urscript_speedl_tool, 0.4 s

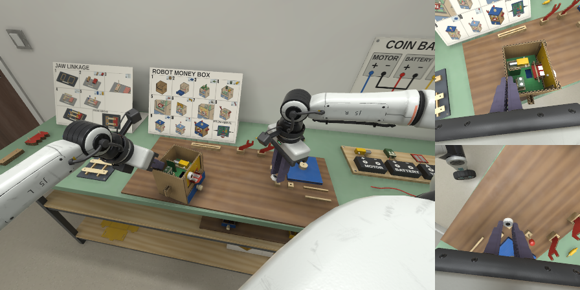R 195 477 417, 5 100 6, -35 -4 94, 22. L -185 438 423, 23 82 52, 92 0 -40, 3. Base. Head -39 40. Camera 558, 0 64 77, 100 0 0

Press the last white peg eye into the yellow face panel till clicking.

speedl(in_tool([0.096, 0.025, -0.019, 0.08, 0.53, 0.43]), a=5) # right
rq_move(254) # right
speedl(in_tool([0.000, 0.000, 0.000, 0.00, 0.00, 0.00]), a=5) # left
rq_move(255) # left
set_base([0.000, 0.000, 0.000])
set_head([0.00, 0.00])
